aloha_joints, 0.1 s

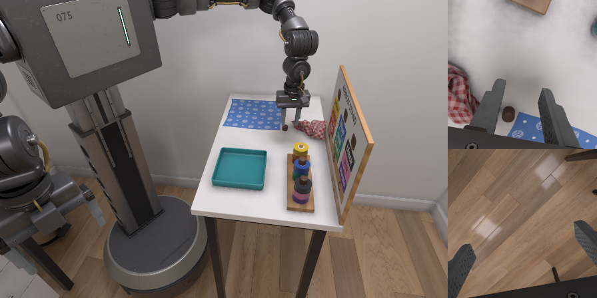R joints 110 44 -114 113 -75 9 157, 484 -315 1048, 0 0 -100, 0 100 0, 110. L joints 88 59 -115 97 -63 -4 -102, 465 457 884, 0 -1 -100, -76 -65 0, 38. Torso joints 812. Base. Camera 878 -301 1451, -55 54 -63, 73 68 -6
[1.530, 1.033, -2.003, 1.694, -1.101, -0.071, -1.785, 0.34, 1.921, 0.767, -1.989, 1.973, -1.317, 0.165, 2.745, 1.00, 0.812, 0.000, 0.000, 0.000]

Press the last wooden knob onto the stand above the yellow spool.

[1.494, 1.132, -2.017, 1.700, -1.055, -0.090, -1.856, 0.34, 1.921, 0.766, -1.989, 1.973, -1.317, 0.164, 2.747, 1.00, 0.812, 0.000, 0.000, 0.000]
